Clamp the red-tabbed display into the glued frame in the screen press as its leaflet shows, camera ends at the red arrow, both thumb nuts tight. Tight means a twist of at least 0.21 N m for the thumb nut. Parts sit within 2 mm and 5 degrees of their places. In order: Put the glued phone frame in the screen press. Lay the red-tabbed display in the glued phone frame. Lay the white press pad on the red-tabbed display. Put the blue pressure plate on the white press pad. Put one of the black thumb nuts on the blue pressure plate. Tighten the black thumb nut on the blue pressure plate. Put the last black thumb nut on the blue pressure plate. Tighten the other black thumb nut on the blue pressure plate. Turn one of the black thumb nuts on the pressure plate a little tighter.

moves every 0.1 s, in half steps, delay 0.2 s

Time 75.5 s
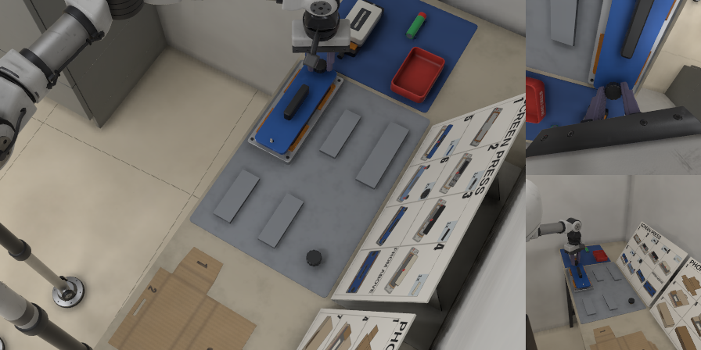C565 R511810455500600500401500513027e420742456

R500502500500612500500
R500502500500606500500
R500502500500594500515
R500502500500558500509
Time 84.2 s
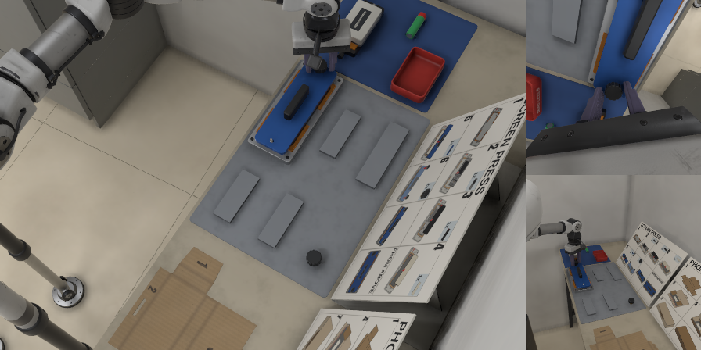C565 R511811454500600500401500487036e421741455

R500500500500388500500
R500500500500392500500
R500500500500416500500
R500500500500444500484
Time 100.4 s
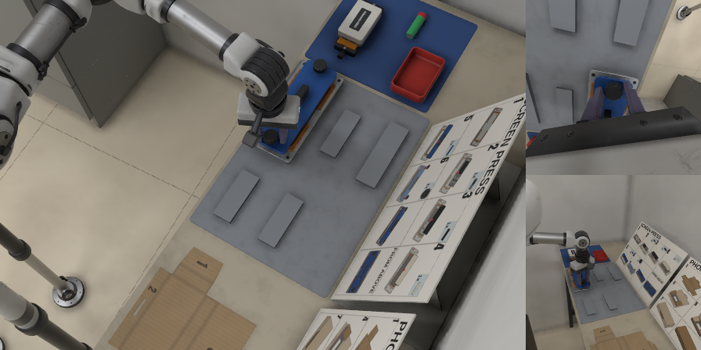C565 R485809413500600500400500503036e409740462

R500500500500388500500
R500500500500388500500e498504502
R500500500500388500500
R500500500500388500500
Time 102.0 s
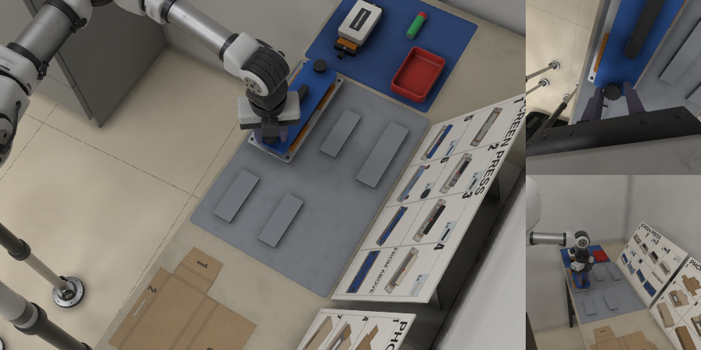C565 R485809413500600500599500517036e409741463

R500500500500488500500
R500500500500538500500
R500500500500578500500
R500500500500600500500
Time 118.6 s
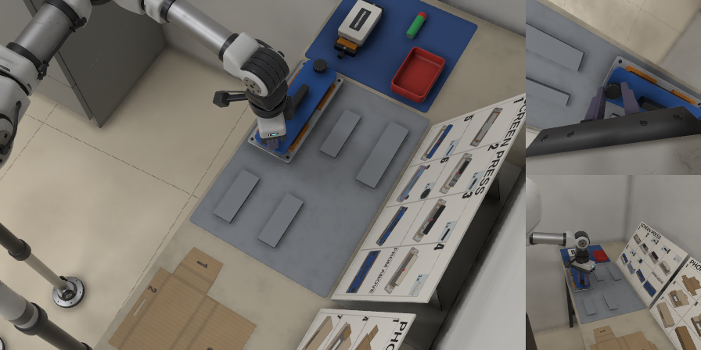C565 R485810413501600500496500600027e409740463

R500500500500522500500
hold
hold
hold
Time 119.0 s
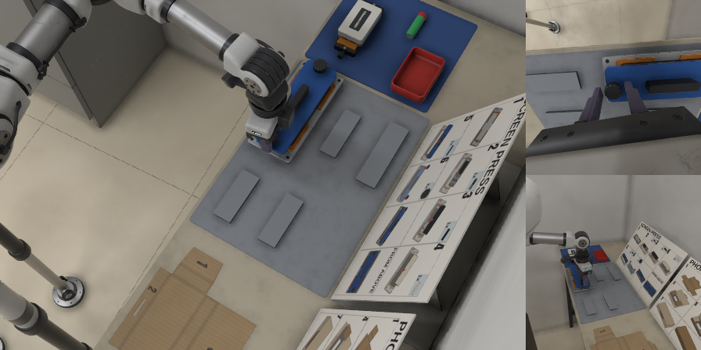C565 R485810413500600500539500592043e409740463

hold
hold
R500500500500458500500e500504500
R500500500500418500500
R500500500500398500500
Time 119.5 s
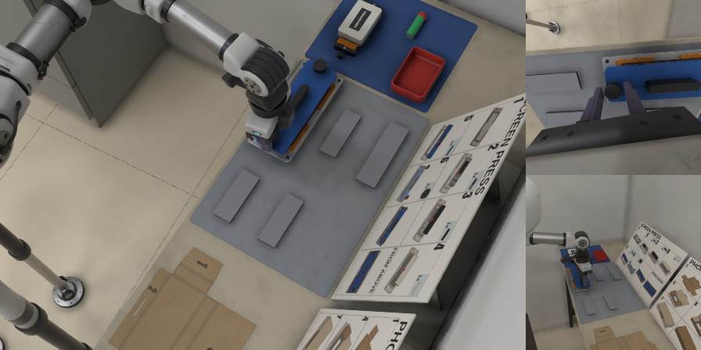C565 R485810413500600500540500592036e409740463

R500500500500392500500
R500500500500388500500e498506502
R500500500500388500500
R500500500500388500500
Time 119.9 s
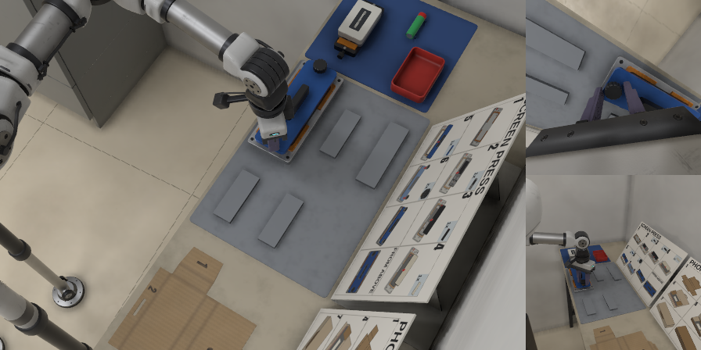C565 R485810413501600500462500592036e409740463

R500500500500388500500
R500502500500388500500
R500500500500388500500e500504500
R500500500498388500500
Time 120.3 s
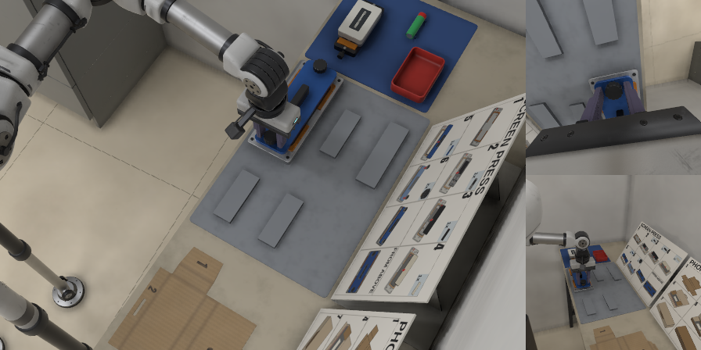C565 R485810413501600500410500543036e409740463

R500500500498388500500
R500500500500388500500
R500500500500388500500e502504500
R500500500500388500500
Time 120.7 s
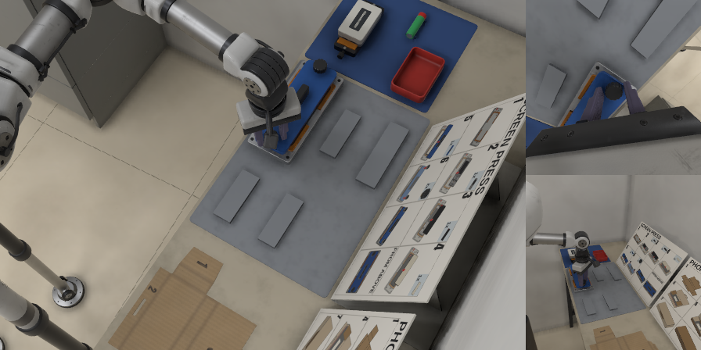C565 R485810413501600500407500462036e409741463

R500500500500388500500
R500502500500388500500
R500500500500388500500
R500500500500388500500
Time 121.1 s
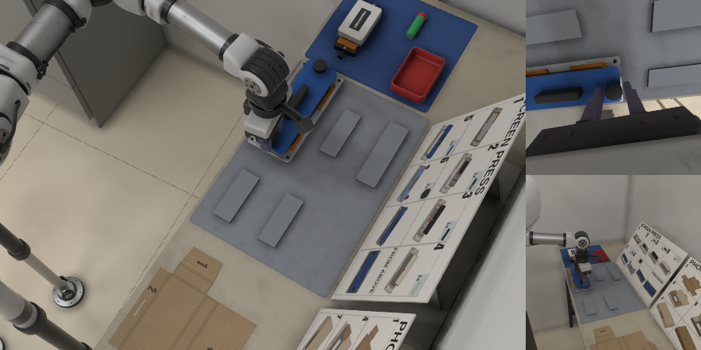C565 R485810413500600500476500403036e409741463

R500500500500388500500
R500500500500388500500
R500500500500388500500e502506498
R500500500500388500500
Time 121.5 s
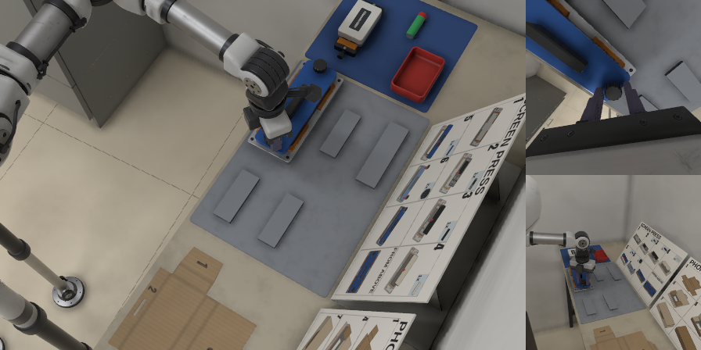C565 R485810413500600500546500411036e409740463

R500500500500388500500
R500498500500388500500
R500500500500388500500
R500500500500394500500
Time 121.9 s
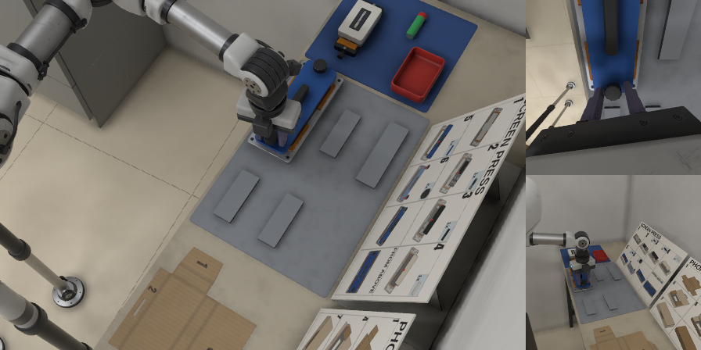C565 R485810413500600500599500485036e409741463

R500500500500406500484e498506502
R500500500500442500500
R500502500500486502500
R500500500500538500500
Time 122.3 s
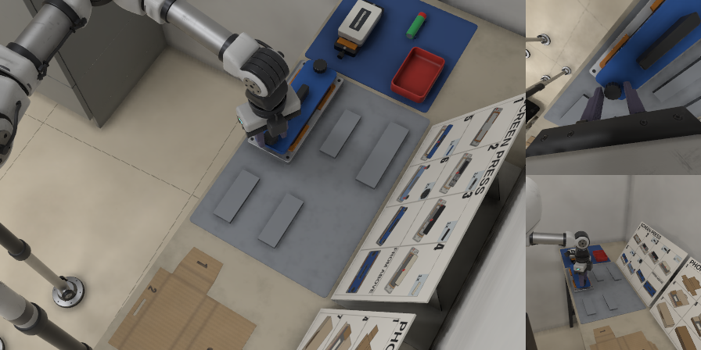C565 R485810413501600500584499555036e409742463

R500500500500578500500
R500500500500600500500
R500500500500610500500
R502500500500612500500
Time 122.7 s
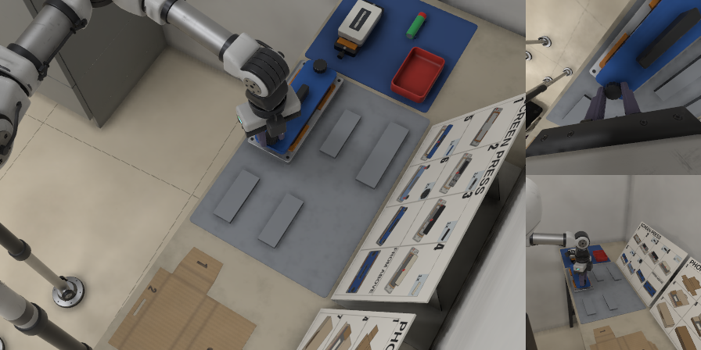C565 R485810413500600500595500532027e409741463

R502500500500612498490
R502500500500612498500
R502500500500612500500
R502500500500612500500
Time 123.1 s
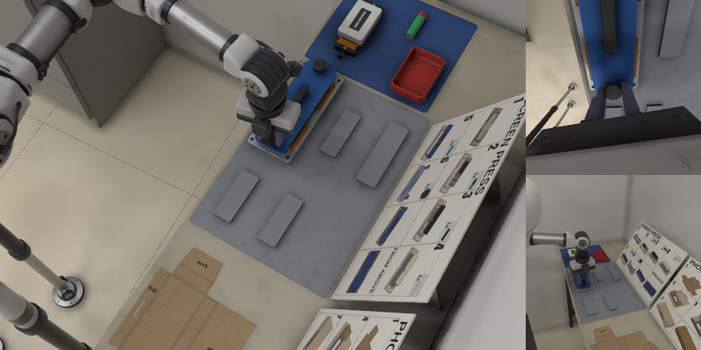C565 R485810413500600500582500443027e409741463

R502500500498612500500
R502500500498612500500
R502500500498612500500
R502500498498612500500
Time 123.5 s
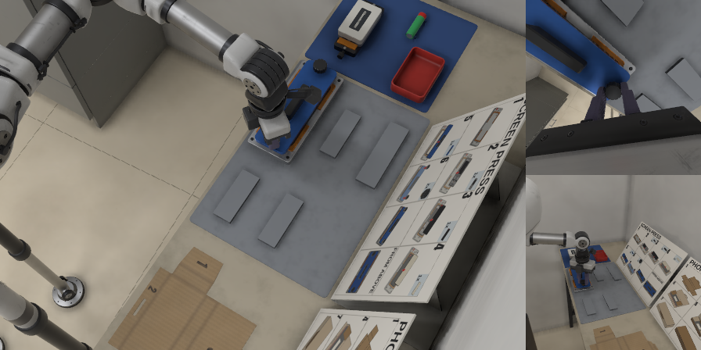C565 R485810413500600500524500403027e409740463

R502500498498614500500
R502500498498614500500
R502500498498612500500
R502500498498612500500
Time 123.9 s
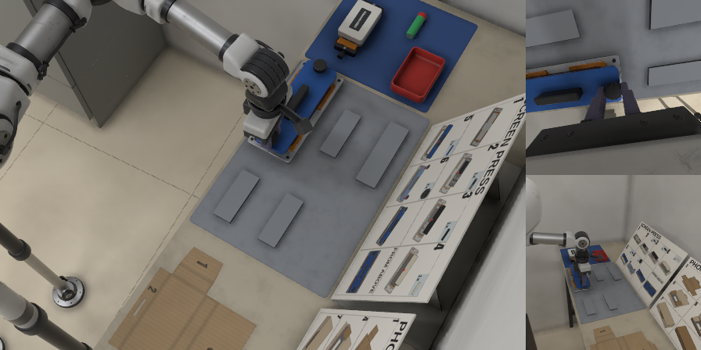C565 R485810414500600501435501424027e409740463

R502500498498612500500
R502500498498612500500e500506500
R500500498498612500500
R500500498500612500500
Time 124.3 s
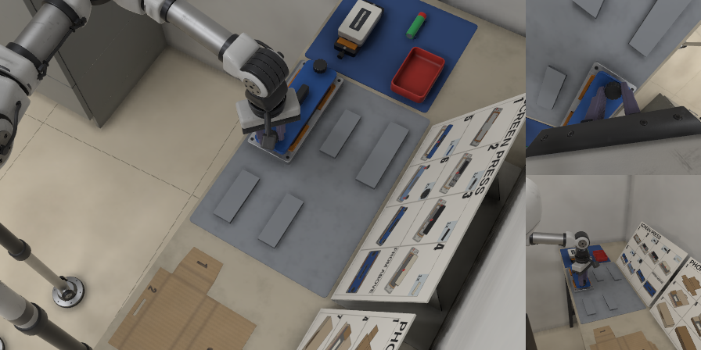C565 R485810414501600501400501496027e409740463

R500500498500612500500
R500500498500612500500
R500500498500612500500
R500500498500614500500
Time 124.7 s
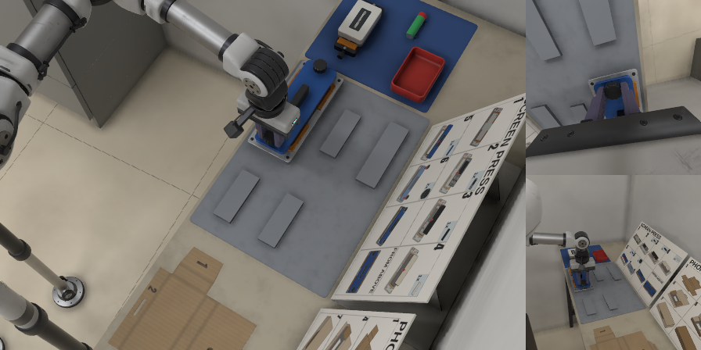C565 R485810414501600500423500564027e409740463

R500500500500612500500
R500500500500606500500
R500500500500594500515
R500500500500556500509
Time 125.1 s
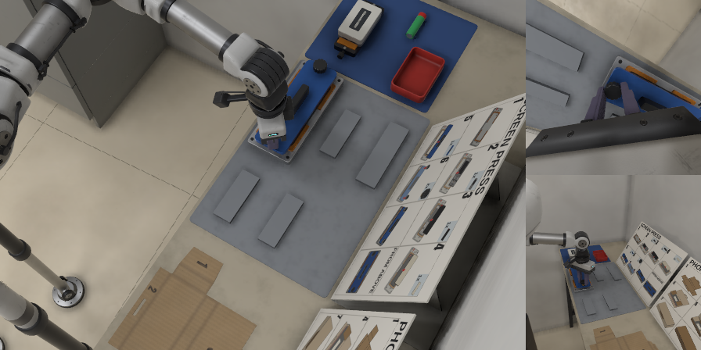C565 R485810413501600500495500600027e409740463

R500500500500520500500
hold
hold
hold
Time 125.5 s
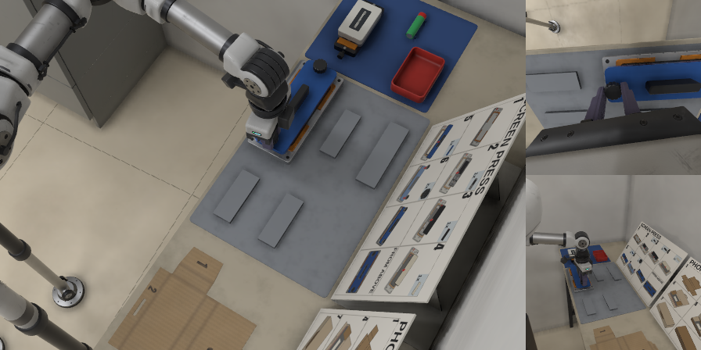C565 R485810413500600500539500592028e409740463

hold
hold
R500500500500460500500
R500500500500418500500e500504500
R500500500500398500500
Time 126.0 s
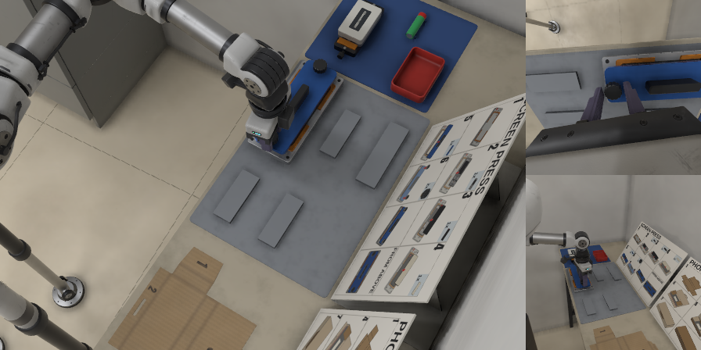C565 R485810413500600500528500596036e409740463

R500500500500392500500
R500500500500388500500
R500500500500388500500e498506502
R500500500500388502500
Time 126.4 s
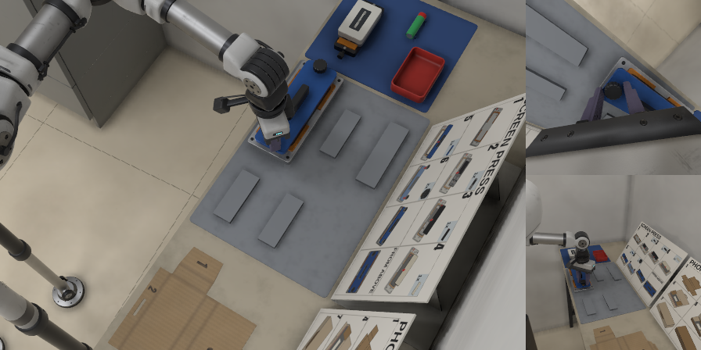C565 R485810413501600500452500588036e409740463

R500502500500388502500
R500500500500388500500
R500500500500388498500
R500500500500388500500e500506502
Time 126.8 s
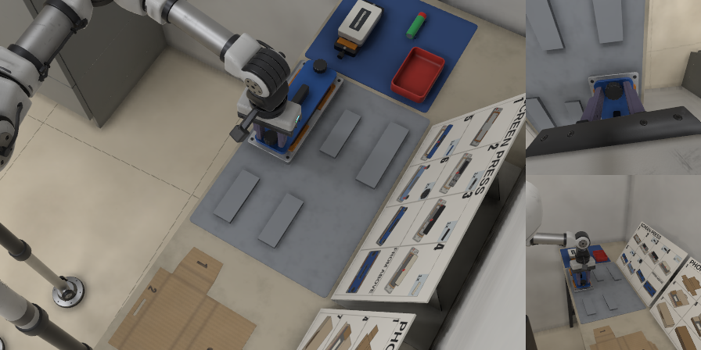C565 R485810413500600500406500533036e409741462

R500500500500388500500
R500500500500388500500
R498502500500388500500
R500500500500388500500
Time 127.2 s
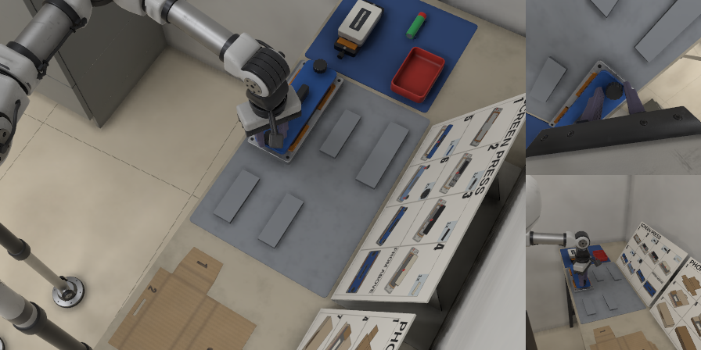C565 R485810413500600500412500453036e409741463

R500500500500388500500
R500500500500388500500
R500500500500388500500
R500500500500388500500e500508500
